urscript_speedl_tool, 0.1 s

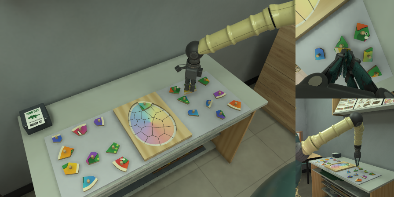R 205 848 895, 1 100 0, 32 0 95, 4. Camera 944, -1 72 69, 100 2 0

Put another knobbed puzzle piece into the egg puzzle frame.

speedl(in_tool([0.157, -0.088, -0.003, 0.04, 0.02, -1.84]), a=5)
rq_move(252)
